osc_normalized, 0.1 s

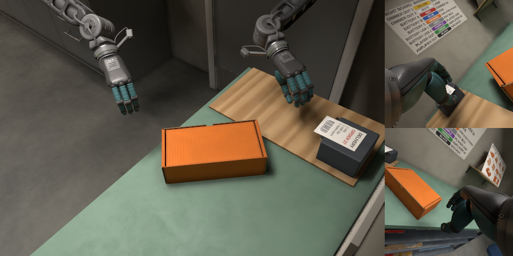R 531 -118 985, 24 15 -96, 83 48 28, 45, tips 15 17 124, 21 76 125, 4 77 125, -13 77 122. L 475 330 960, 46 31 -83, -78 -32 -55, 39, tips 15 -16 124, 21 -69 125, 4 -71 125, -13 -71 122. Base. Camera 1167 186 1608, -66 -15 -74, -13 99 -8

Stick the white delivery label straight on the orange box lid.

[0.000, 0.000, 0.000, 0.000, 0.000, 0.000, 0.06, 0.000, 0.000, 0.000, 0.000, 0.000, 0.000, 0.000, 0.000, 0.000, 0.000, 0.000, 0.000, -0.001, 0.018, -0.005, 0.027, -0.067, 0.076, 0.44, 0.000, -0.010, 0.001, 0.000, 0.000, 0.000, 0.000, 0.000, 0.000, 0.000, 0.011, 0.000, 0.000, 0.000, 0.000]
